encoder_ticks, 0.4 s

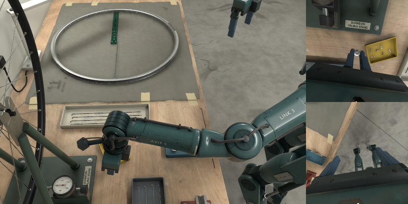R joints 104 3 -82 83 103 -100 82, 412 64 263, 0 0 -100, 0 -100 0, 110. L joints 44 68 -26 47 63 -83 7, 425 706 59, 13 11 -99, 62 -79 -1, 17. Torso joints 439. Camera 53 930 796, 46 -51 -73, -74 -68 0
3231,2080,1118,2987,3219,905,2979,110,2547,2821,1748,2583,2768,1101,2131,17,439

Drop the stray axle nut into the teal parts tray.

3231,2081,1118,2987,3219,905,2979,110,2245,3011,1822,2909,2998,1172,2165,9,439
